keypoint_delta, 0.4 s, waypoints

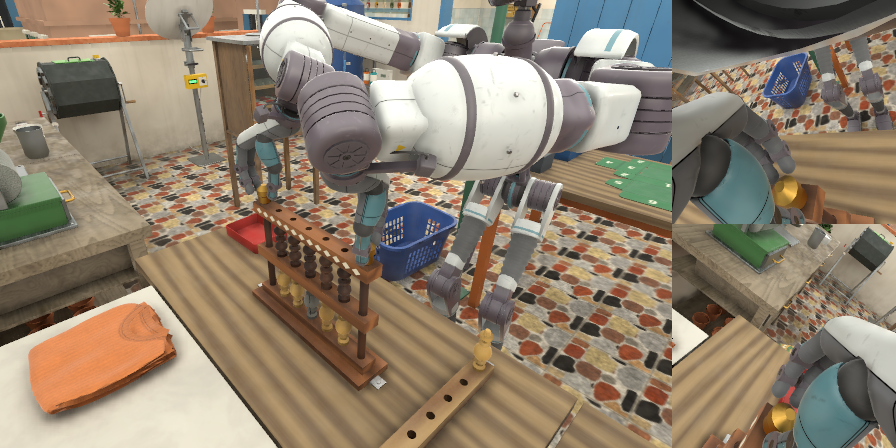R -154 337 760, 0 100 -1, -75 1 66, 37, tips 21 29 153, 34 86 155, 9 87 154. L 48 335 535, -1 100 1, -23 0 -97, 37, tips 21 -29 153, 33 -87 154, 9 -86 155. Base. Camera 623, 0 49 87, 100 0 0

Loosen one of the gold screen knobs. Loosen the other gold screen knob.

R501500499490500506510500498t500504500i500492500m500492500 L499499501504499510505500485t500497500i500510501m500506500 B500500500
